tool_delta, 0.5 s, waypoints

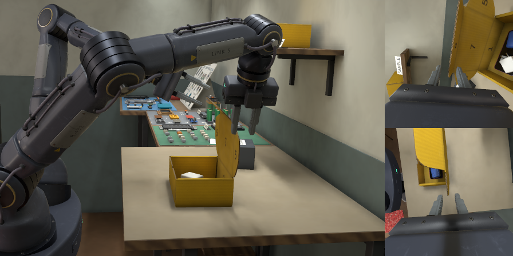R 121 196 1028, -7 93 37, 99 2 12, 30. L 30 149 1245, 91 42 6, -41 91 -9, 37. Base. Camera 404, 1 19 98, 100 -3 0

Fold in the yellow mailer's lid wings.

R500500500 L464489476458510492495 B500500500
